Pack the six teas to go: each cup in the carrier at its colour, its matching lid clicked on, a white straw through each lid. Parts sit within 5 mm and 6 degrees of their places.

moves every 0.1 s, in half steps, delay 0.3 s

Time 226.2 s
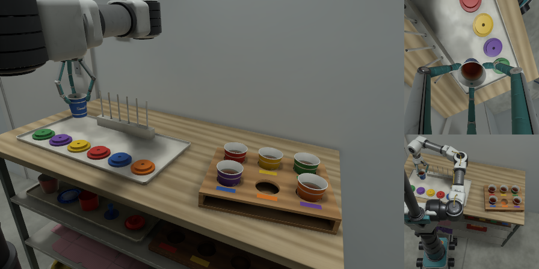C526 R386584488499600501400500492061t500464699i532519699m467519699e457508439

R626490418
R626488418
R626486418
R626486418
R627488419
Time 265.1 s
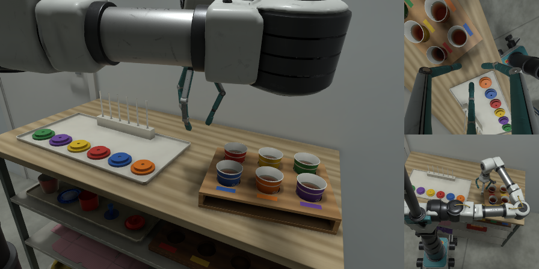C526 R493570412500600500401500484058t500465700i530517699m469517699e521508327

R374554553501488502500
R385568549502488499500
R403586539500488500500
R428608527501490502500
R454618517501490502500
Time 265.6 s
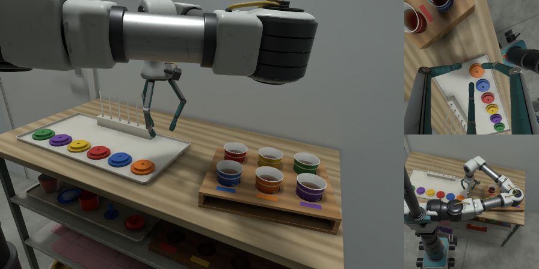C526 R470580421500600500403500478058t500465699i531517699m469517699e523511351

R476612507503490501500
R488592500
R495562498502492499500
R496536497500494500500
R497518499e501498497
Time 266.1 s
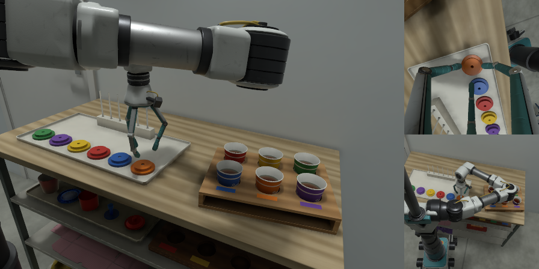C526 R456602427500600500405500470058t500465699i531517699m469517699e520519367

R497506499
hold
hold
hold
R497500499
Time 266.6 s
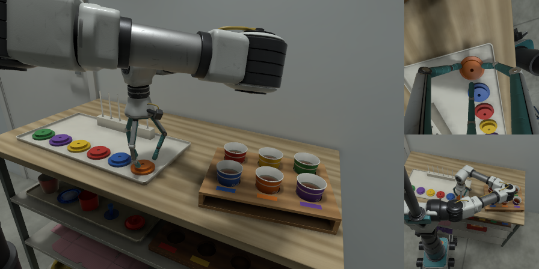C526 R456609427500600500406500467058t500465699i531517699m469517699e520521368

R496510497
R495522496502498499500
R495528496
R496524497
R496514497500500500500
R497506499
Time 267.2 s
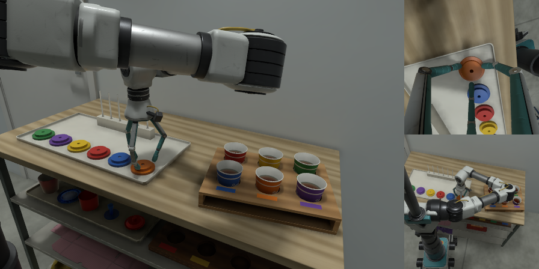C526 R456611427500600500406500466058t500465699i531517699m469517699e520522368

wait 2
Rt500503500i498499500m502499500
R497498499t500505500i496498500m504498500
hold
Rt500499500i496498500m504498500
Rt500503500
